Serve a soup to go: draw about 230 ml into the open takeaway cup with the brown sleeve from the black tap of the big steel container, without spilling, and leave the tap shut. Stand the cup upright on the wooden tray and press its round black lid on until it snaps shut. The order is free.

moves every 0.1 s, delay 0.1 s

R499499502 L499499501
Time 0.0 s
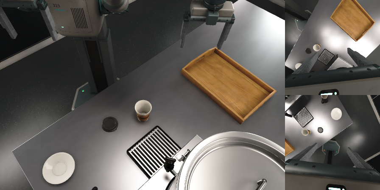C556 R411629392500600500400500506128e345583442 L556648402500600500600500494128e475595422

hold
L499500502
L499501502
L499503503501500499500
R498500501 L500505503
L501507503502499499500
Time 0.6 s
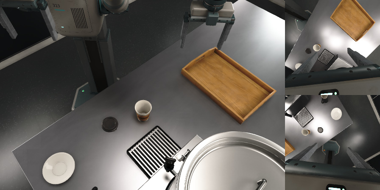C556 R411629392500600500400500506128e345583442 L556649402500600501600500494128e475595421

L501509503502499499500e499513489
L502511504502499498500e499515487
R499499502 L503513505502499498500e498517486
L503515506503499497500e498519485
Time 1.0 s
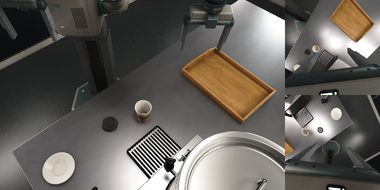C556 R411629392500600500400500506128e345583442 L557652402501600503600499495128e474599418

L503517507504499497500e498521484
L504519507504498497500e497523483
L505520508504498497500e497525482
L506522509505498496500e497527481
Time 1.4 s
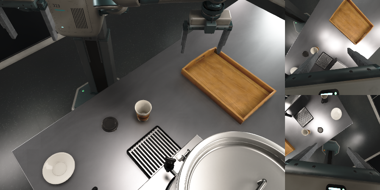C556 R411629392500600500400500506128e345583442 L559658404504600506600496496128e473605414

L506523511505498496500e496530481
L506524512506498495500e496532480
L506524514506498495500e496535480
L507525515506499494500e495537480
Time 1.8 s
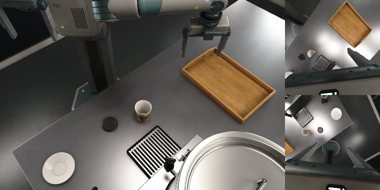C556 R411629392500600500400500506128e345583442 L561665407508599512600492498128e472613408

L508525517507499493500e495540480
L508525518507499493500e495543480
L508525519508499492500e495545480
L508525521508499492500e495548481
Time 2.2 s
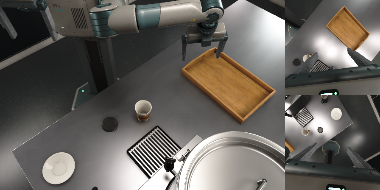C556 R411629392500600500400500506128e345583442 L564673411515597519599485499128e470625403

L508524522508499491500e494551482
L508523524509499491500e494553484
L508521525509499490500e494554486
L508520526510500490500e494558487
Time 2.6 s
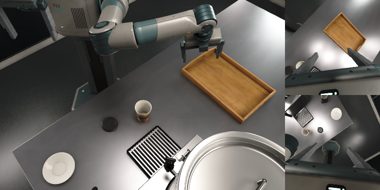C556 R411629392500600500400500506128e345583442 L566681417523593527597477498128e468640398

L509517528510501489500e494561489
L510513530511501488500e494563491
L514505533513502486500e498564494
L520491537517502484500e506564497
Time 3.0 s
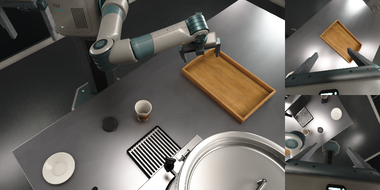C556 R411629392500600500400500506128e344583442 L570686425534587536594466494128e467658395

L527472542522502481500e515567500
L532448545528502478500e526567503
L533425544534503476500e535567507
L527407538539502475500e541567511
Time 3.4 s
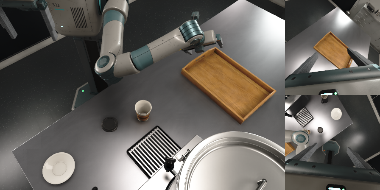C556 R411629392500600500400500506128e344583442 L578678438550568553585450483128e473677395

L517394527543502475500e544565515
L503387514546500474500e546565520
L488384498548499474500e547565525
L472386480550497474500e548564530
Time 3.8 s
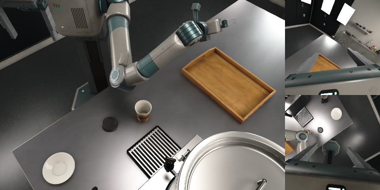C556 R411629392500600500400500506128e344583442 L584648446564525572570443457128e486696399

L457393462552495474500e549563535
L442404444553493474500e549561540
L428419426555492473500e550558544
L416438411555489473500e551554549
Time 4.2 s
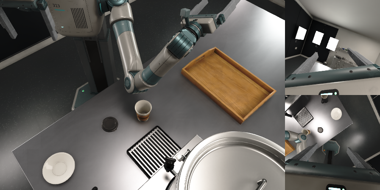C556 R411629392500600500400500506128e344583442 L572616435560468573559455432128e501713410

L411459403556486473500e556549555
L417477408554480475500e563538559
L434490424549475479500e568526561
L452496443543470482500e571512560
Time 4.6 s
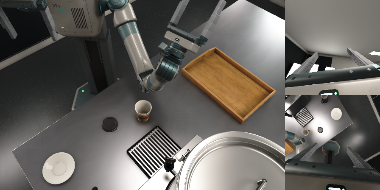C556 R411629392500600500400500506128e344583442 L547603407536420548561482423128e517727426

L467498457537467484500e571500558
L473500465532465484500e569491557
L475503466529463483500e566483556
L475507466527463481500e562477555
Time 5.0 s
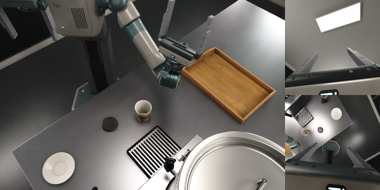C556 R411629392500600500400500506128e344583442 L537603393510402520582497443128e538726443

L475512464525463479500e558471554
L475518463524464477500e554466552
L474524463522464475500e550462550
L475530463521465474500e546457548
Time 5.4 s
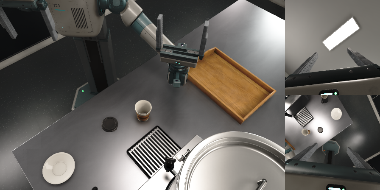C556 R411629392500600500400500506128e344583442 L529607382486401492597488477128e555717459

L475535463519466472500e542453546
L477540464518467470500e538449543
L478546465517469467500e533446539
L481551467516471466500e529443536
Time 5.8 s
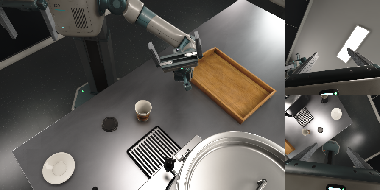C556 R411629392500600500400500506128e344583442 L522617370466413465592462507128e568703473

L484554470514473464500e525440532
L486558474513474463500e521438529
L489560477512476462500e517438525
L491563480513479462500e513437522
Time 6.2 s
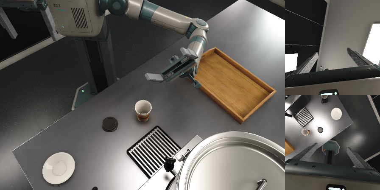C556 R411629392500600500400500506128e344583442 L518634360452435441567429523128e575685482

L495566481515482463500e510438517
L500570482521485467500
L506573484529487477500
L511570489535489489500e501457512
